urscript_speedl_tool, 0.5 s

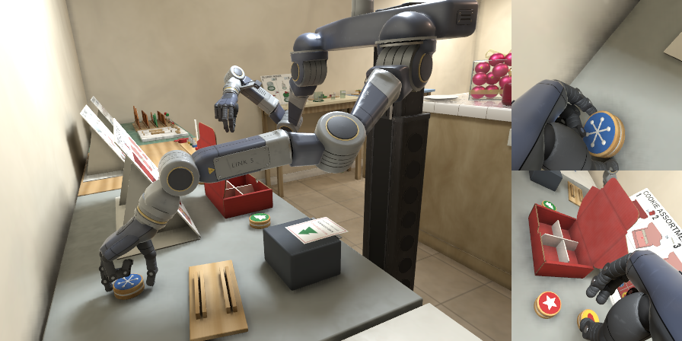R -105 218 1222, -4 98 -22, -20 -22 -95, 24, tips 15 27 124, 23 66 126, 6 66 126, -10 41 66, -21 39 59. L -260 376 541, 0 100 -5, 99 1 15, 38, tips 15 -13 125, 15 -89 125, 6 -44 75, -10 -40 66, -22 -39 60. Base. Camera 397, -2 30 95, 100 6 0

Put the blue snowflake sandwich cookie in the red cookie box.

speedl(in_tool([0.000, 0.000, 0.000, 0.00, 0.00, 0.00]), a=5) # right
rq_move(191) # right
set_thumb([0.000, 0.000, 0.000]) # right
set_index([0.000, 0.000, 0.000]) # right
set_middle([0.000, 0.000, 0.000]) # right
set_ring([0.000, 0.000, 0.000]) # right
set_little([0.000, 0.000, 0.000]) # right
speedl(in_tool([0.001, -0.007, 0.000, 0.00, 0.00, 0.00]), a=5) # left
rq_move(129) # left
set_thumb([0.000, -0.007, 0.000]) # left
set_index([0.000, 0.000, 0.000]) # left
set_middle([0.000, 0.000, 0.000]) # left
set_ring([0.000, 0.000, 0.000]) # left
set_little([0.000, 0.000, 0.000]) # left
set_base([0.000, 0.000, 0.000])
